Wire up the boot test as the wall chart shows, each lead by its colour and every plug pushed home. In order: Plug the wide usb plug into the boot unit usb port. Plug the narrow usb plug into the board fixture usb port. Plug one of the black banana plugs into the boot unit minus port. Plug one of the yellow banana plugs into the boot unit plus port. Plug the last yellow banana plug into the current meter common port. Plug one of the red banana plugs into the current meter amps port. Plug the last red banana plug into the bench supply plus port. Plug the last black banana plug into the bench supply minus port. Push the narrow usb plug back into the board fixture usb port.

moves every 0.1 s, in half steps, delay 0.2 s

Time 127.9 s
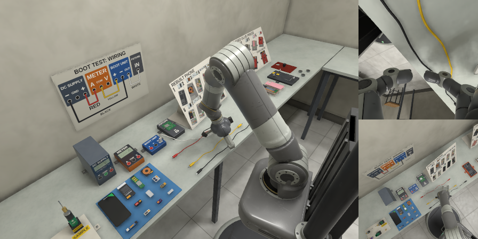C540 R550717460539592502478507597020t500478658i530625657m500521660r470625657e530575399

R500508502
R500506500
R500504500
hold
hold
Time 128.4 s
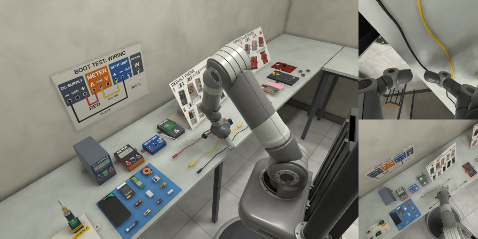C540 R550720461539592502478507597020t500478658i530625657m500521660r470625657e528576400

R500500502
R497500504
R497502506
R497502506
R497500506
R497500506
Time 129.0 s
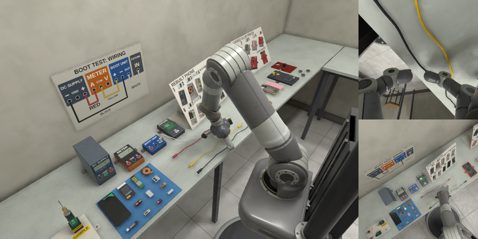C540 R549720461539592502478507597020t500478658i530625657m500521660r470625657e528577401

hold
hold
R500496500
R500492500
R500488500
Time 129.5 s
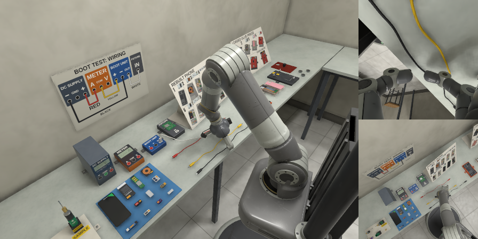C540 R549720462539592503478507597020t500478658i530625657m500521660r470625657e528577401

R500484502500500500500
R495478517506498499500
R491476535511496498500
R486482552513494496500
R481492566513494496500
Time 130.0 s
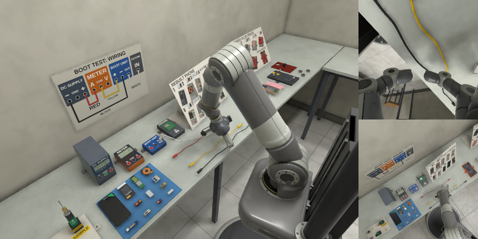C540 R548715465539592506477504597020t500478658i530625657m500521660r470625657e530575399

R480496573513494496500
R480496571513494496500
R481496568513496496500
R482498564513496498500
R486500550510496500500
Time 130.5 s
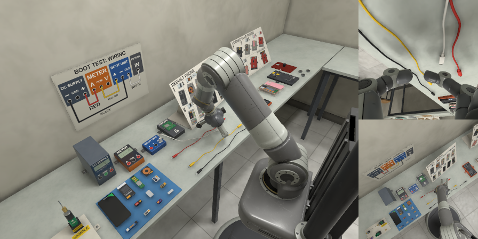C540 R543713484541589518472493596020t500478658i530625657m500521660r470625657e522582403

R492498533506496499500
R495498515
hold
R500500500
hold
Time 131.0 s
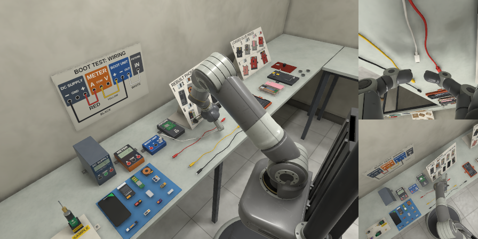C540 R540712494542588524469488594020t500478658i530625657m500521660r470625657e520585405

hold
R498502489
R499504475496498501500
R502504460489492504500
R504504450482488509500
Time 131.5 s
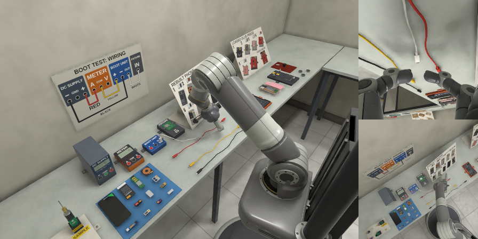C540 R540713492541588524469488594020t500478658i530625657m500521660r470625657e520584404

R498504449480486510500
R491508451478486510500
R481512460482488509500
R477514471487492506500
R471516480491496502500
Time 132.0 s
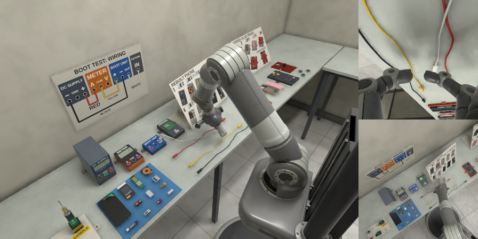C540 R539715479532594514458501591020t500478658i530625657m500521660r470625657e530577404

R468514488
R471508501
R477504512
R480502517
R484502517
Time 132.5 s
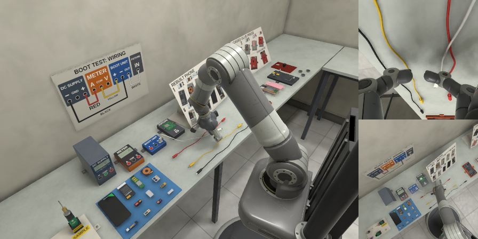C540 R531718476530595510455505589020t500478658i530625657m500521660r470625657e527579406

R487500514
R488500512
R490500510
R492500509i500501499
hold
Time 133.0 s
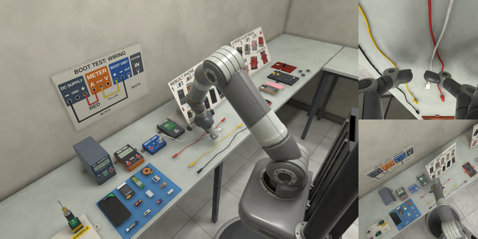C540 R527718480530595510455505589020t500478658i530624657m500521660r470625657e526581408

hold
hold
R495500505t500499500m500501500
R492500509i500501499
R490500510
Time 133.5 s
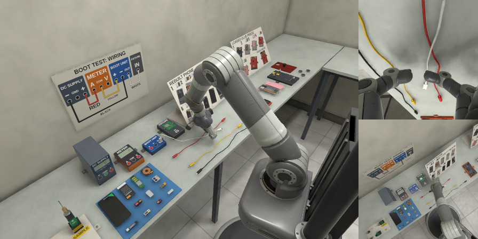C540 R526718481530595510455505589020t500477658i530624657m500521660r470625657e525582408

R488500512
R487500514
R487500514
R488500512
R490498510
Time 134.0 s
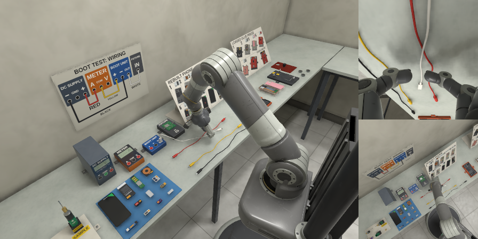C540 R523718484530595510455505589021t500477658i530625657m500521660r470625657e524584410

R500488498
R514478491500500502500
R535472499498500510500
R552472514497502518500
R552480524495504526500
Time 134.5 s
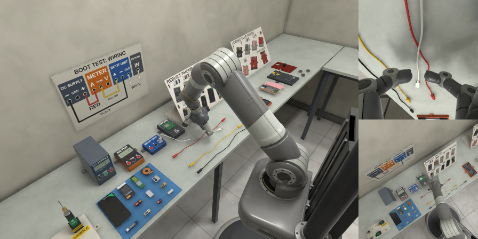C540 R523715484528595510455504589021t500477658i530625656m500521660r470625657e528580409

R543490529496504530500
R539498528496504530500
R537500528497504528500
R532502523499502518500
R523502517500500510500
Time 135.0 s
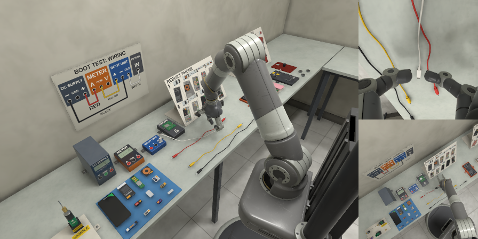C540 R535711491505600506458497591021t500477658i530625656m500521660r470625657e548574418

R511502508
hold
hold
hold
R500520500498502500500
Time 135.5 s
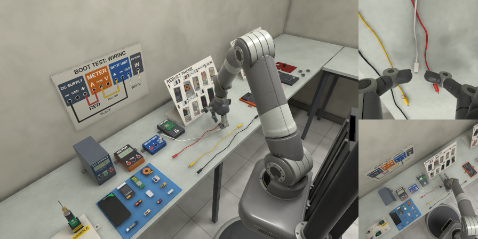C540 R539712494498600506458494591021t500477658i530625656m500521660r470625657e551574420

R502540500
R500546500
R500540500
R500532498
R500522500
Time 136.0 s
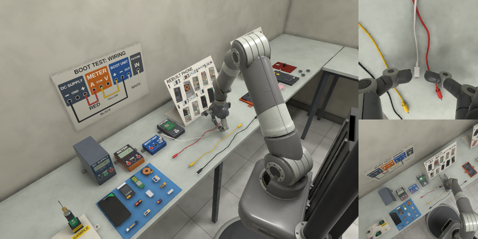C540 R540720494498600504459495591021t500477658i530625656m500521660r470625657e549578425

R500516500
R500512500
hold
Rt500500501
Rt500504501m500496501
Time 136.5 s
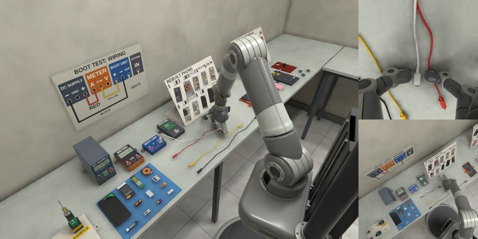C540 R540724494498600505459495591021t500477657i530625656m500521660r470625657e548580427

hold
Rt500504501
Rt500503501m500501500
Rt500503501m500501500
hold
Rt500503500
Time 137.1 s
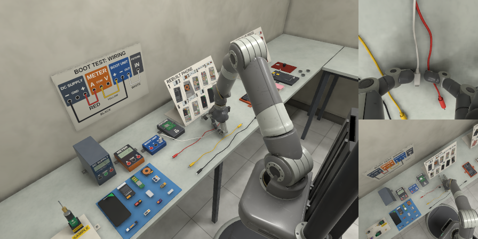C540 R539724494498600505459495591016t500481658i530625656m500521660r470625657e548580427

R500508500t500503500
hold
Rt500502501
Rt500502501
Rt500502501
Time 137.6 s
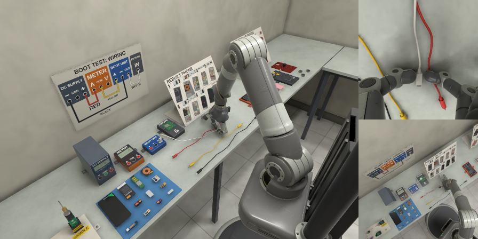C540 R539725494498600505459495591013t500485657i530625656m500521659r470625657e548580428

Rt500502501
Rt500502501
Rt500502501
Rt500502501
Rt500502501
Rt500498500i500499501
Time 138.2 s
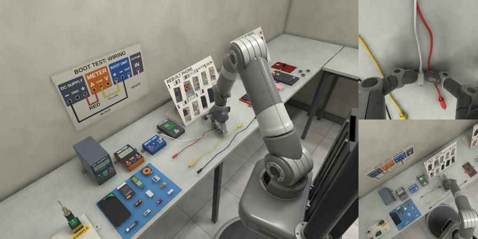C540 R540725494498600505459494591009t500489657i530625656m500521659r470625657e548580427

Rt500500499i500497503m500495498r500498502
Ri500495504r500496503
R500502498i500495504
R502494498
R502488498i500497502m500497500r500497503
R500484500i500498502
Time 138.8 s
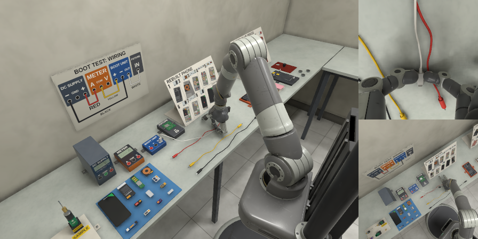C540 R540724494498600505459495591007t500488656i530620661m500518658r470620660e548580427

R498480500t500502500i500498502m500498500r500496503
R500474500t500503499i500498502m500497499r500499500
R500468500i500497502m500496499r500501499
R500466500t500504498m500494498r500498502
R500474500i500497502m500493497r500496503
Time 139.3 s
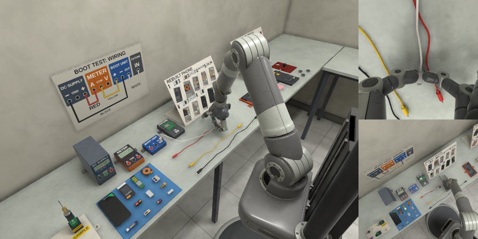C540 R540718494498600505459495591006t500488657i530617664m500517659r470618662e550577423

R500488500t500505497m500492496r500496503
Rt500506497i500497502r500499500
Rm500491496r500498501
Rt500507496i500497502m500490495r500497502
R500496500m500489495r500496503
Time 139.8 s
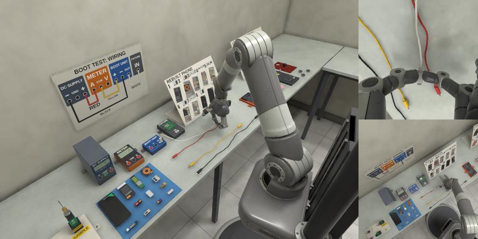C540 R540714494498600505459495591005t500489657i530613666m500517659r470614665e550575422

R500488500
R493474497499500504500t500508495i500498502m500487494r500497502
R483462493498504510500
R469458490499508518500t500509494i500497502m500486492r500497502
R454460485499512528500t500510494i500499501m500485492
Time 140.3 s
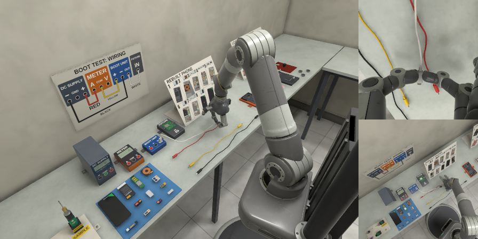C540 R538709493494600504460494592005t500489658i530611668m500517659r470610668e553573419

R450466484498514532500
R452474487497514534500t500511493i500499500m500484491r500498501
R451480488499514535500i500500499m500483491r500497501
R453482489499514535500t500512492i500500499m500482490r500497502
R455484489499516536500i500496502m500481489r500498501
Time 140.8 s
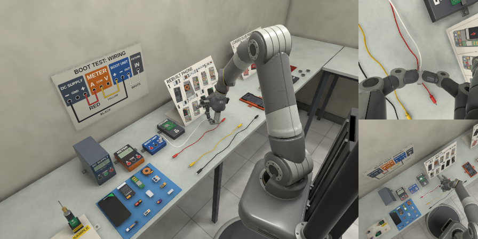C540 R524700490467594506475485596005t500489658i530608670m500517659r470606670e562568414

R457488490499516536500
R461492492501516535500t500513491i500494503m500480488r500498501
R461492492501516535500
R461492492501516535500t500514491i500497502m500479488r500497501
R462494495502518533500e506506513
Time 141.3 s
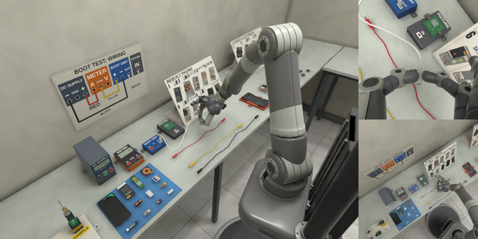C540 R511696487440579513495480598005t500489658i530603672m500517659r470604672e568567415

R464498495504518533500t500515490i500498502m500477487r500497502
R464498495504518533500
R466498495504520531500t500516488i500497501m500476485r500498502
R464500495506520532500
R464502497506520532500t500517487i500497501m500475484r500497501
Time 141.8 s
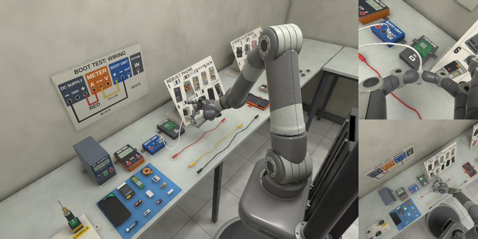C540 R500694486422557527519480596005t500489659i530600674m500517660r470601674e569570420

R468504498506520532500
R468504498506522530500i500498501m500474483r500498501
R466506497506524530500t500518486i500497501r500498501
R465508499509524528500
R467510502509524528500
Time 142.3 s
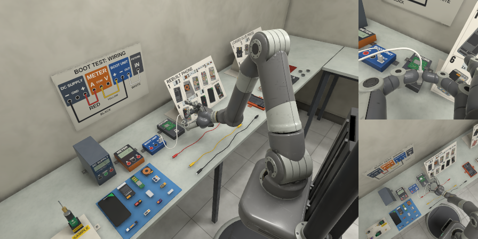C540 R490694486417532546543483589005t500489659i530597675m500517660r470597675e564578431

R469514502509524528500
R467518502509524526500
R471526503508524522500
R477540502507520518500
R485544501504512513500e464576540
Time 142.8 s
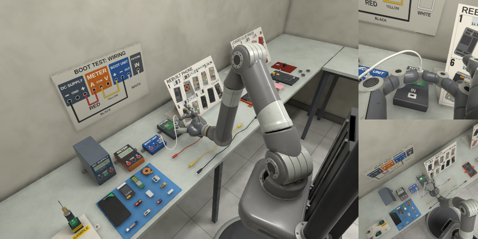C540 R482698488426508566565489575005t500489659i530595675m500517660r470596676e551595445

R494538501e482554529
R500526500
R498516498
R498510500
hold
